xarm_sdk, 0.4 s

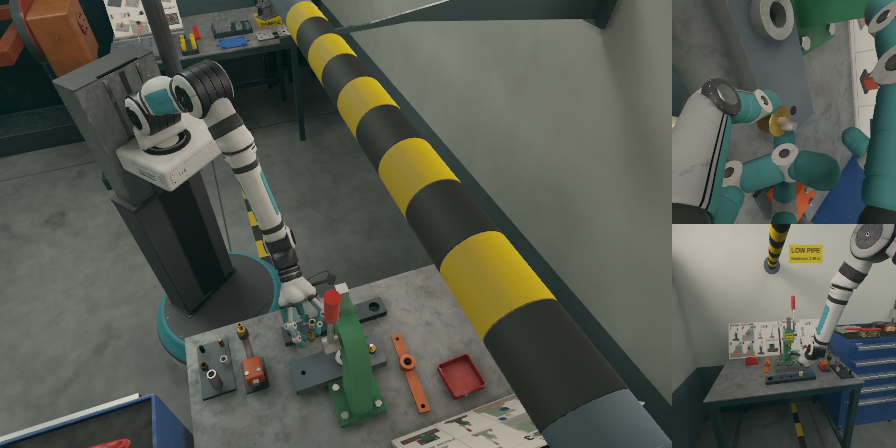R 693 -192 87, 63 -43 -64, -37 -90 24, 48, tips 0 -19 146, 86 -28 147, 35 48 147, -10 15 148, 20 7 93. Base. Camera 1052 -583 1065, -38 56 -73, 84 53 -3
arm.set_servo_cartesian([693.3, -191.7, 87.4, 159.7, -46.7, -7.4])
arm.set_gripper_position(260)
arm.move_thumb(0.0, -19.0, 145.8)
arm.move_index(85.5, -27.8, 146.6)
arm.move_middle(35.0, 47.9, 146.7)
arm.move_ring(-10.4, 15.1, 147.5)
arm.move_little(19.7, 6.9, 92.9)
base.move(0.0, 0.0, 0.0)

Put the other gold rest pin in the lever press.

arm.set_servo_cartesian([710.5, -259.0, 77.4, 159.9, -46.7, -5.0])
arm.set_gripper_position(181)
arm.move_thumb(0.0, -14.4, 144.1)
arm.move_index(85.5, -27.9, 146.7)
arm.move_middle(35.1, 48.3, 147.0)
arm.move_ring(-7.6, 8.0, 144.1)
arm.move_little(19.7, 6.9, 92.8)
base.move(0.0, -0.2, 0.0)
